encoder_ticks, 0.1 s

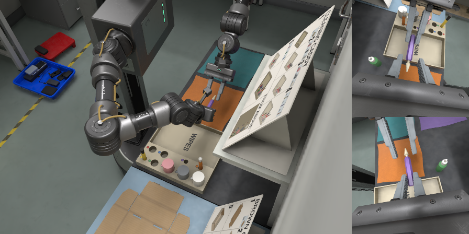R joints 103 66 -104 123 -45 22 -111, 440 -239 175, 5 68 -73, 100 -7 0, 15. L joints 96 5 -96 102 -38 2 -85, 442 -170 184, -5 -70 -71, -100 7 1, 36. Torso joints 688. Base. Camera 735 -1026 1253, -29 53 -80, 92 39 -8
3215,2804,863,3452,1534,2297,790,15,3144,2108,954,3206,1610,2073,1086,36,688,0,0,2048

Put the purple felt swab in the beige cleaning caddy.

3215,2804,863,3452,1534,2297,791,10,3127,2080,946,3179,1618,2059,1076,36,688,0,0,2048
